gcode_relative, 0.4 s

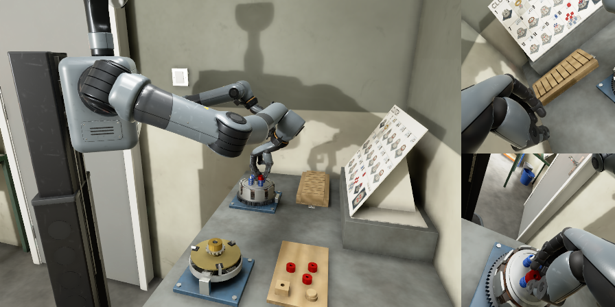R 536 20 121, 0 0 -100, -65 76 0, 13, tips 17 32 123, 25 63 125, 6 61 124, -13 40 64. L 625 254 204, 0 1 -100, -86 51 0, 13, tips 17 -32 124, 25 -62 124, 6 -61 124, -13 -40 66. Base. Camera 193 -963 524, 22 93 -30, 97 -23 -1

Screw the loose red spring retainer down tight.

T1 G91 G1 X-1.0 Y0.0 Z-0.6 A-0.2 B-0.2 C-40.5 S0.3
T1 M100 (thumb) -0.2 0.5 0.3
T1 M100 (index) 1.0 0.1 -0.2
T1 M100 (middle) 0.0 -1.3 -1.3
T1 M100 (ring) -0.1 0.1 -4.0
T2 G91 G1 X0.0 Y0.0 Z0.0 A0.0 B0.0 C0.0 S12.9
